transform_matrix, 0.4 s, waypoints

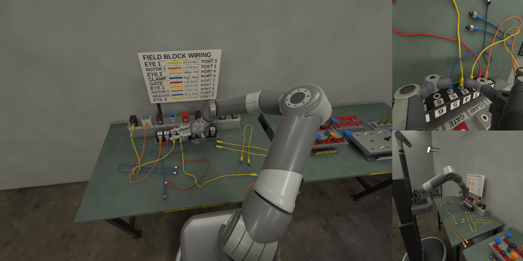R 603 109 93, 2 50 -87, 2 87 50, 24, tips 0 -25 158, 30 125 157, 0 22 160, -30 122 159. Base. Head -8 47. Camera 19 146 815, 67 -9 -73, -14 -99 0
matrix: -1.000 0.017 0.024 0.603 0.027 0.868 0.496 0.109 -0.013 0.497 -0.868 0.093; gripper: 0.024; thumb: 0.000 -0.025 0.158; index: 0.030 0.125 0.157; middle: 0.000 0.022 0.160; ring: -0.030 0.122 0.159
base: 0.000 0.000 0.000
head: -0.138 0.822

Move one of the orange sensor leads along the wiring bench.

matrix: -1.000 0.017 0.022 0.603 0.026 0.867 0.497 0.110 -0.011 0.498 -0.867 0.093; gripper: 0.025; thumb: 0.000 -0.025 0.157; index: 0.030 0.124 0.158; middle: 0.000 0.023 0.160; ring: -0.030 0.125 0.157
base: -0.018 0.000 0.001
